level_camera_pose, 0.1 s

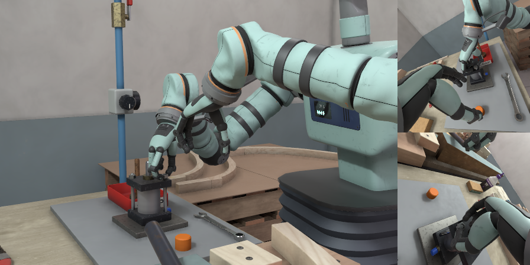R -74 232 890, 0 100 1, -46 1 -89, 11, tips 15 23 90, 15 56 92, 5 37 62. L 12 145 774, 13 97 22, 86 0 -51, 60, tips 12 -3 104, 20 -76 105, 5 -75 105. Base. Camera 346, 0 15 99, 100 0 0
R482558473500600501454501411011t500500500i500500500m500500500 L503536444513597522586500449060t500500500i500500500m500500500 B500500500

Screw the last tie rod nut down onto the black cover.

R482558473501600501484501401010m500500501
